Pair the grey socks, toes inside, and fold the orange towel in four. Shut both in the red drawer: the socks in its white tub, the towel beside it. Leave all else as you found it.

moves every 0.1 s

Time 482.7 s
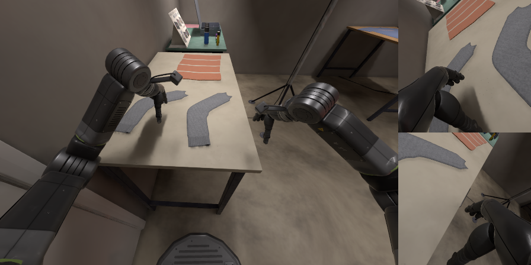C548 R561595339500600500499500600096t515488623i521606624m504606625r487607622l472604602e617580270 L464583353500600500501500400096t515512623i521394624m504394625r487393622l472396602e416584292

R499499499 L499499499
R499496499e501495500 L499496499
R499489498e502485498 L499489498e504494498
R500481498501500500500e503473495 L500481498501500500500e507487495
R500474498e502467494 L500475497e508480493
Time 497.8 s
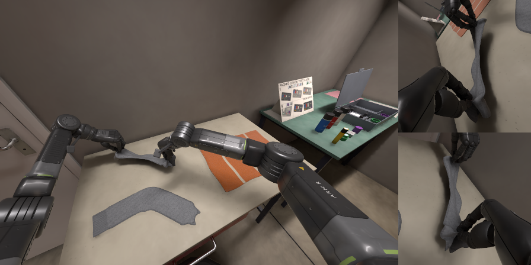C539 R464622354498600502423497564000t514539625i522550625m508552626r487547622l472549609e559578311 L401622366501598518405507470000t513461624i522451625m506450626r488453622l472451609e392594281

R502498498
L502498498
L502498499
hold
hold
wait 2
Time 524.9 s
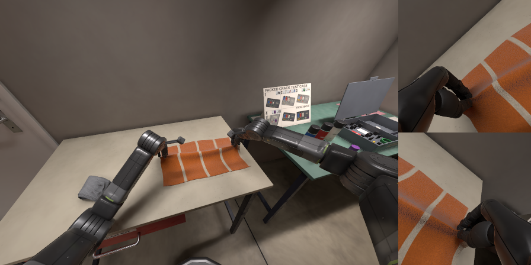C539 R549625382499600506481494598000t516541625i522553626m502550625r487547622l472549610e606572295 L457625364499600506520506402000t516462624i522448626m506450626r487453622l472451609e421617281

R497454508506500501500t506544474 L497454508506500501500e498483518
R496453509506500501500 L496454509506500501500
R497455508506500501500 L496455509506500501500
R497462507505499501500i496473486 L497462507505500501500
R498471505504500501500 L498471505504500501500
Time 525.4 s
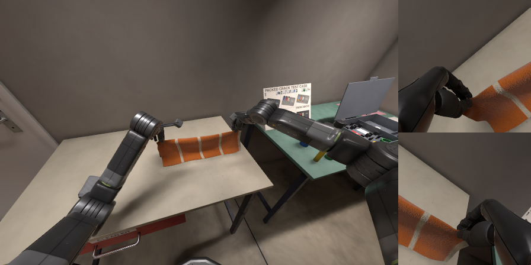C539 R547604386497599516480484597000t516541625i522553627m502550625r487547622l472549610e607564296 L456604368497599515520516403000t516462624i522448626m506450626r487453622l472451609e421609289

R499483502 L499483502
R499492500501500500500
L499499499
hold
hold
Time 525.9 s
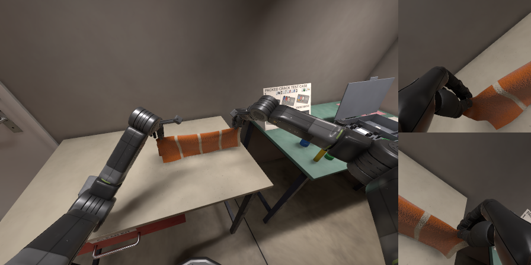C539 R547601387497599517480483597000t516541625i522553627m502550625r487547622l472549610e606563296 L456601369497599517519517403000t516462624i522448626m506450626r487453622l472451609e421607291

hold
hold
hold
hold
hold
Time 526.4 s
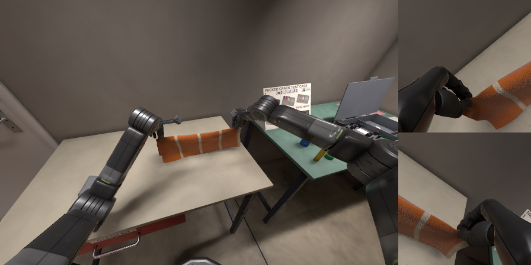C539 R547601387497599517480483597000t516541625i522553627m502550625r487547622l472549610e606563296 L456602369497599517519517403000t516462624i522448626m506450626r487453622l472451609e421607291

hold
hold
hold
R502503490 L502502489
R505507481499499500500 L505506479499499500500
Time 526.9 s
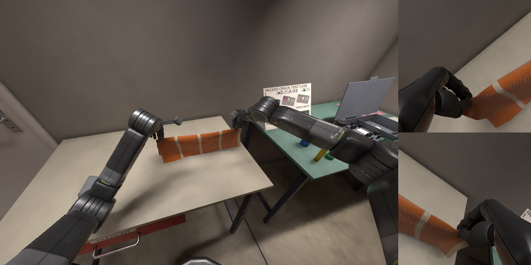C539 R548602385497599517480483597000t516541625i522553627m502550625r487547622l472549610e607563295 L456603367497599516520517403000t516462624i522448626m506450626r487453622l472451609e421608290

R508511471497499499500 L508510468498499499500
R509512467496499499500 L510512462497499499500
R509515465496499499500 L511514460496499499500
R509517465497498499500 L511516460496498499500
R509520466497498499500 L510519462496498499500e500515483
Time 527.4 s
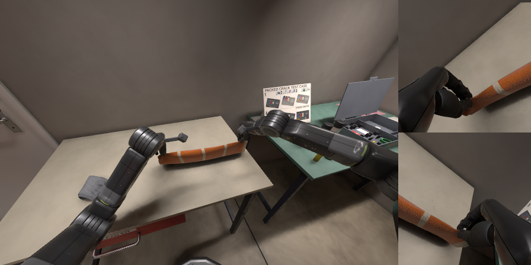C539 R552610369498599511478488597000t516541625i522553627m502550625r487547622l472549610e616565287 L462610348498599511523511403000t516462624i522448626m506450626r487453622l472451609e421616283

R509521467496499499500 L510521463496499500500
R508522468496499499500 L509523464496499500500
R508523469497499499500 L509524464497499499500
R508525469497498499500 L508525465497499499500
R508525470497498500500 L508525465497499499500
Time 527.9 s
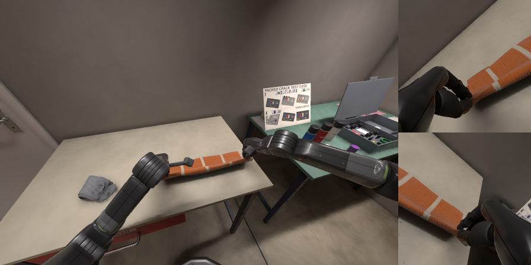C539 R557623353499600506475494597000t516542625i522553627m502550625r487547622l472549610e623568277 L466622331499600506524506403000t516462624i522448626m506450626r487453622l472451609e421624272

R507524471497499500500 L509525466496499499500
R507523473497499499500 L508524468497498499500
R506522476497499499500 L507523472497499499500
R505520479497499499500 L506521475497499500500e496508480
R504518482 L505518479
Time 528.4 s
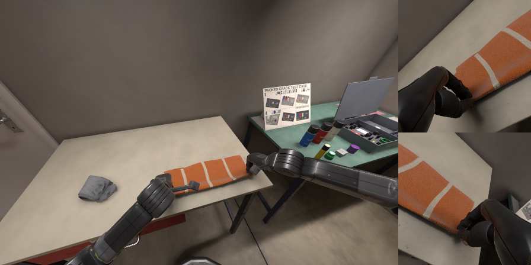C539 R560634341500600501473499596000t516542625i522553627m502550625r487547622l472549610e627570269 L470634316500600501526501404000t516462624i522448626m506450626r487453622l472451609e421630260

R504515485 L503515483498499500500
R502509491499500500500 L502510490
hold
R499501500 L499501500
hold
hold
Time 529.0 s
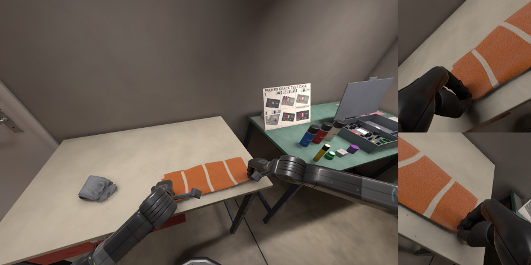C539 R561637338500600500473500596000t516542625i522553626m502550625r487547622l472549610e629571267 L471637313500600500527500404000t516462624i522448626m506450626r487453622l472451609e420631256

hold
Rt505538478i497477489m503492495r500503500l500503500 Lt505463480i497520490m499510494r500497500l499497500
Rt501514493i499496497m502505499r499511501l498512502 Lt502485492i499503497m499495498r500492500l497488501
Rt499484500i499518500m500522501r498527501l498525501 Lt500511499i499484500m499477501r498473502l498478501
Rt499471500i499522500m500528501r499528500l500525500 Lt499522500i500473500m500474500r499473500l500478500
Rt500469500i499522499m502525500r501519499 Lt500526501i499476499m500477500r501481499l501485499
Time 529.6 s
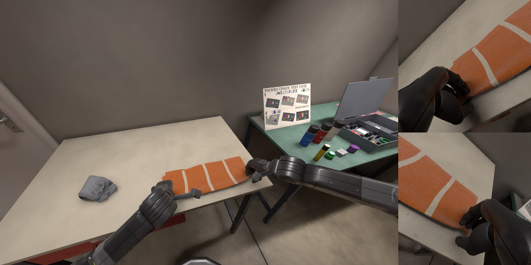C539 R561637337500600500473500596034t515523625i521571626m503573625r486574623l471575611e629571267 L471637312500600500527500404032t515475624i522429626m504428625r486427622l471428610e420631256

Rt500484499i499519497m503517498r502509499l502509498 Lt499515501i499482498m500485499l501491499
Rt500496500i499513497m503511499l502505499 Lt500504500i499490498m500491499l502494499
Ri499509498
Ri500503499m500502500l500502500 Lt500499500i499499500m500499500
Rt500501500i501495502m499499501 Li500501501m500501501
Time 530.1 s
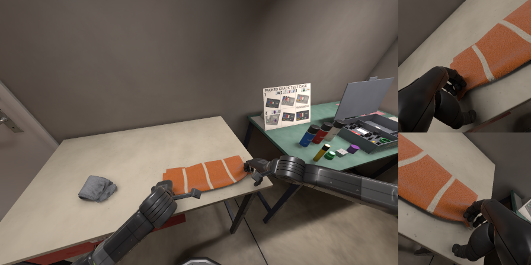C539 R561638338500600500473500596058t515514625i520587623m506586624r488580622l472582610e629571267 L471637312500600500527500404052t515484624i520416624m504417624r488423622l473421609e420631256

Ri501493502m499497501 Li500503501m500502501
Ri500493502m499496501 Li500504501m500503501
R499494500m499496501 L500493500i500504501m500504501
R499485500m499497500 L501482501501501499500i500504501e537514486
R502475500m500497500 L502473502501503499500m500503500e568520475
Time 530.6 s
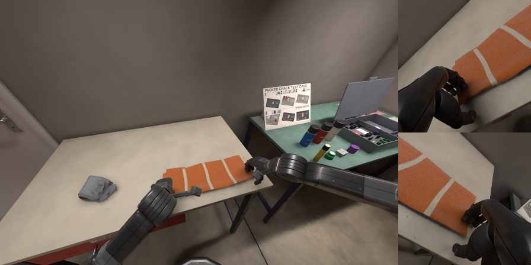C539 R561634337500600500473500596051t515514624i521579626m504581625r488580622l472582610e629570266 L472633313501600500526500403047t515484624i520422626m504422626r488423622l473421609e425633255

R507467500500501500500m500498500 L505471503500507500500i501502500e577515480
R516464500500502500500 L510475507500512501500e557503496
R526468501500504500500 L513486511500517501500e528498505
R533473501500506499500 L515496513500519500500e507497508
R537477501500507499500 L515500514501519500500e495498512
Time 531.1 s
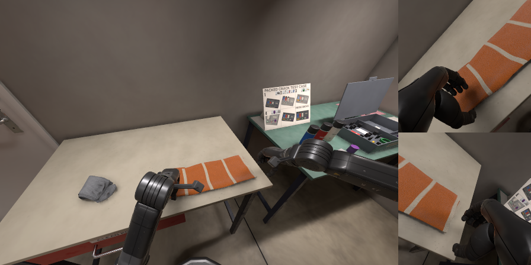C539 R572619338500600500480500598050t515514624i521579626m504579625r488580622l472582610e632563259 L478625318500600500501500400046t515484624i521423625m504423625r488423622l473421609e447636252

R538479501500506500500 L515500513501518500500e487496516
R540479501500506500500 L516500513501519500500e481494520
R536479502500506500500 L516500513500519499500e478492522
R528484501499505500500 L515500513500519499500e479491522
R519489501500503500500 L515500513500519499500e479490523
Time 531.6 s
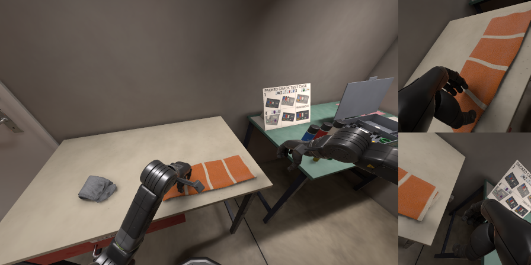C539 R590610338500600500489500599050t515514624i521579626m504579625r488580622l472582610e636559249 L486625324500600501468501405046t515484624i521423625m504423625r488423622l473421609e439633262

R509494501 L516500513501519499500e480488522
L516500513501519499500e481487523
L516500513500519499500e482485523
L515500513500519499500e483484523
L515500513500519499500e485482523
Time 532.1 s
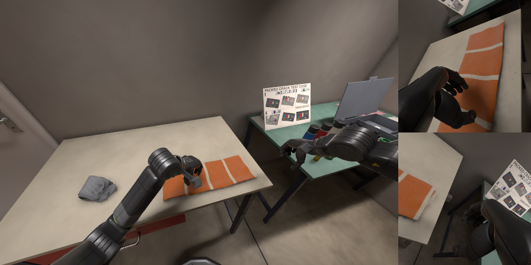C539 R592609338500600501490499599050t515514624i521579626m504579625r488580622l472582610e636558247 L495626331501600501439501421046t515484624i521423625m504423625r488423622l473421609e429625274

L516500512500519499500e490483521
L516500513500519499500e497486519
L516500513501519499500
L515500512501518499500
L516499512501518499500
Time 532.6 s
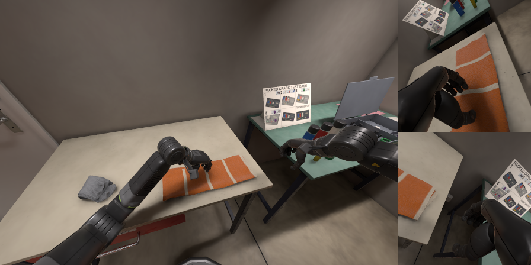C539 R592609338500600500490500599050t515514624i521579626m504579625r488580622l472582610e636558247 L503626337502600501417502445046t515484624i521423625m504423625r488423622l473421609e428618283

R499499499 L516499512500519499500e503482520
L516500513500519499500e502479522
L514502513500518500500
L513510510500515500500
L508521506501510499500
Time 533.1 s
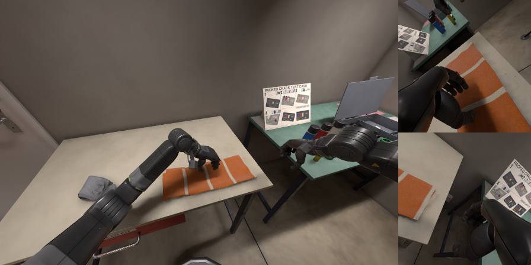C539 R592609338500600500490500599050t515514624i521579626m504579625r488580622l472582610e636558247 L511629343502600500404502472046t515484624i521423625m504423625r488423622l473421609e432610292

L503529502501505499500
L499527500
L499519500
L499508499
L499504499
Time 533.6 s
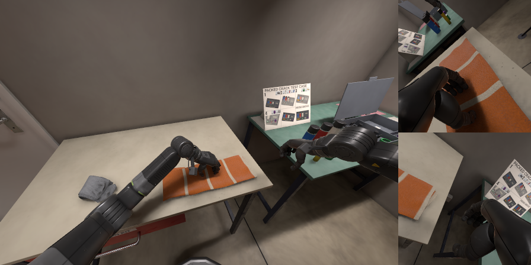C539 R592609338500600501490499599050t515514624i521579626m504579625r488580622l472582610e636558247 L512638344503600501403503475046t515484624i521423625m504423625r488423622l473421609e432613290

hold
Lt500499501
Lt500498501
hold
Li499499500
R499499501 Lm500499501
Lt500498500
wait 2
Lt500494500i501505500m500505500r500505500l500506500
hold
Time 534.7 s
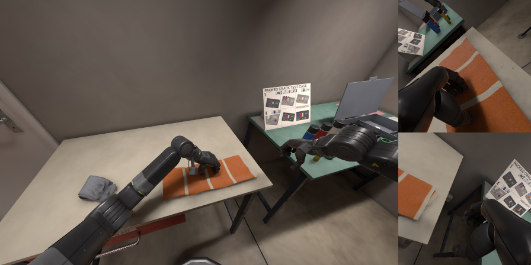C539 R592609339500600501490499599050t515514624i521579626m504579625r488580622l472582610e636558247 L512638344503600501403503475043t515483625i521425625m504426626r488425622l473424609e432613290

Li500505500m500506500r500505500l500505500
Lt500494500i500505500m500505500r500505500l500505500
Lt500494500i500505500m500506500r500505500l500505500
Lt501493500i500505500m500506500r500505500l500505500
Lt501492499i500505500m500506500r500505500l500505500
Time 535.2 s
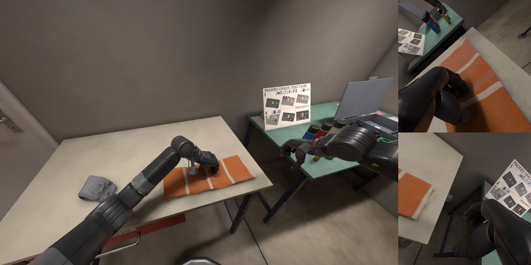C539 R592609339500600501490499599050t515514624i521579626m504579625r488580622l472582610e636558247 L512638344503600501403503475031t514478625i521432625m504434626r488433622l473432609e432613290

Lt501492499i500505500m500506500r500505500l500505500
Lt501492499i500505500m500506500r500505500l500505500
Li500505500m500506500r500505500l500505500
Lt500495500i500505500m500505500r500505500l500505500
Lt500495500i500505500m500506500r500505500l500505500
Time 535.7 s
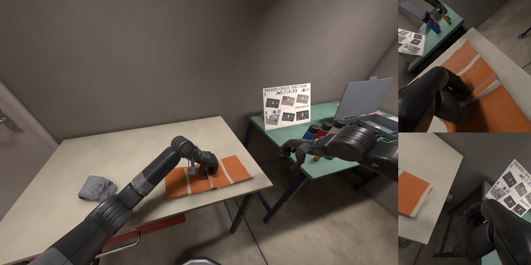C539 R592609339500600501490499599050t515514624i521579626m504579625r488580622l472582610e636558247 L512638344503600502403503475017t515472625i521440626m504441626r488441622l473440609e432613290

Lt500494500i500506500m500506500r500505500l500505500
Lt500492500i500506500m500506500r500505500l500505500
Lt500497499i500507499m500506499r500505500l500505500
Li500508499m500501499r500506500l500505500
Li500507499r500506500l500505500
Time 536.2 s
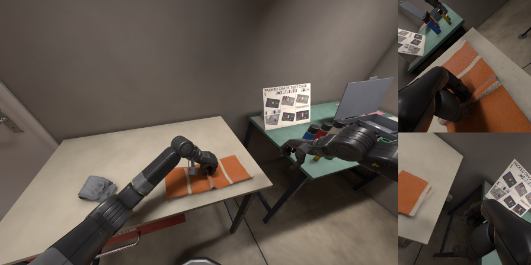C539 R592609339500600501490499599050t515514624i521579626m504579625r488580622l472582610e636558247 L512638344503600502403503475012t515473625i521447626m504445626r488449622l472448609e432613290

Li500507498r500505499l500504500
Lt502481495i499509496m500505498
Lt504465487i498516492m500509496
Lt506454477i497523487m501512494
Lm501512494
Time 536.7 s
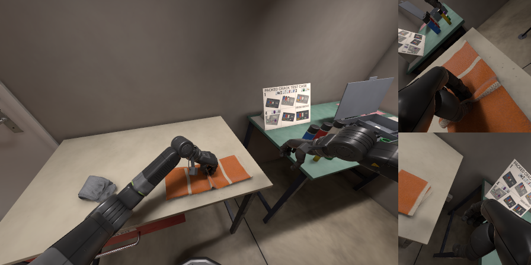C539 R592609339500600501490499599050t515514624i521579626m504579625r488580622l472582610e636558247 L512638344503600502403503475005t515466624i522447626m504447625r487451622l472451609e432613290

Li497525488
Lt506459478m501513494
Li497526487
Lt506458478i497527487m500514494
hold
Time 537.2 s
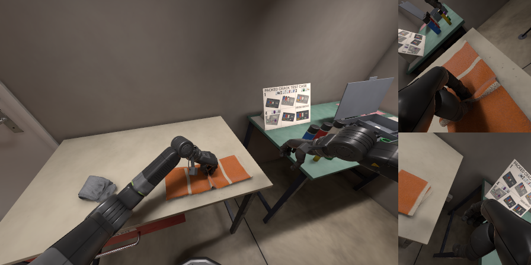C539 R592609339500600501490499599050t515514624i521579626m504579625r488580622l472582610e636558247 L512638344503600502403504475004t515467624i522448626m505448625r487451622l472451609e432613290

Lt506457477
Lt506456476i496526486m502514493
Lt506455476
Li496527486
Li496527486
hold
Lm504514493
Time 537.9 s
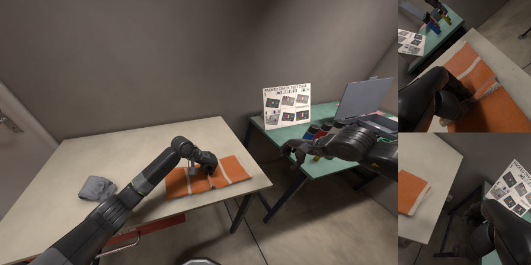C539 R592609339500600501490499599050t515514624i521579626m504579625r488580622l472582610e636558247 L512637344503600502403504475003t515467624i522448626m501449625r487451622l472451609e432613290

hold
hold
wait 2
L496500499
L495488499499500501500
L490474498
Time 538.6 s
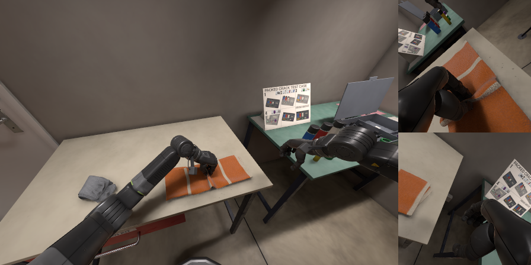C539 R592609338500600500490500599050t515514624i521579626m504579625r488580622l472582610e636558247 L511636344503600501403503475003t515466624i522448626m503448626r487452622l472451609e432613290

L481460495500502500500
L472454491500503501500
L466453489499504501500
L464453489499504501500
L462453489499504501500
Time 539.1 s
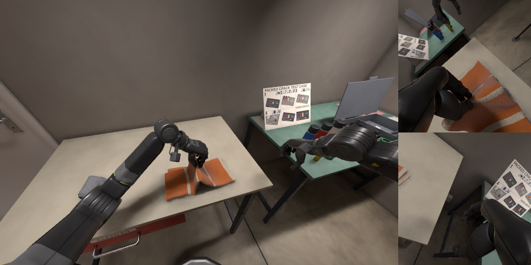C539 R592609338500600500490500599050t515514624i521579626m504579625r488580622l472582610e636558247 L498615340502600501402502480003t515466624i522448626m503449626r487452622l472451609e423606294

L463453489500504501500
L463453489500504501500
L463454489499505501500e477474507
L463454489499505501500e471467506
L466458491499504500500e467463503
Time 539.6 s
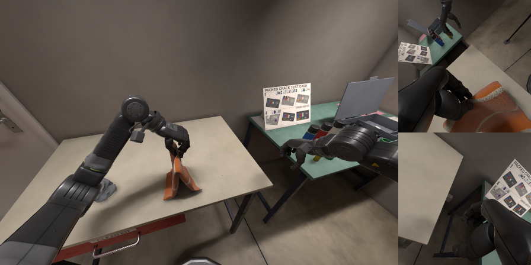C539 R592609338500600500490500599050t515514624i521579626m504579625r488580622l472582610e636558247 L480592335500600501401500487003t516466624i522448626m503449626r487452622l472451609e411593297

L472465492499503500500e473468501
L481476494
L491488497
L497496499
hold
